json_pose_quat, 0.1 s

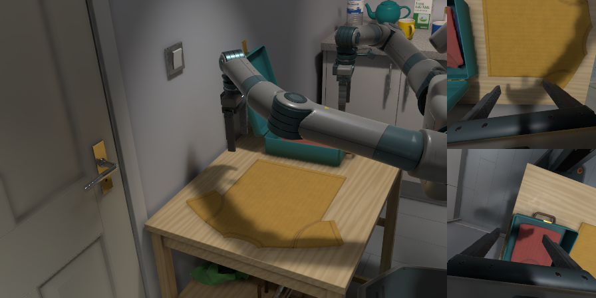R 369 -351 147, 0 0 -100, 10 100 0, 117. L 693 -10 163, 0 0 -100, 9 100 0, 116. Base. Camera 343 1317 858, 26 -85 -47, -96 -25 -7
{"right": {"position": [0.369, -0.351, 0.147], "rotation": [0.002, -0.048, -0.999, -0.001], "gripper": 0.117}, "left": {"position": [0.693, -0.010, 0.163], "rotation": [0.002, -0.047, -0.999, -0.001], "gripper": 0.116}, "base": [0.000, 0.000, 0.000]}

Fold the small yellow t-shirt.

{"right": {"position": [0.379, -0.318, 0.147], "rotation": [0.002, -0.123, -0.992, -0.001], "gripper": 0.111}, "left": {"position": [0.702, 0.001, 0.162], "rotation": [0.002, -0.117, -0.993, -0.002], "gripper": 0.110}}
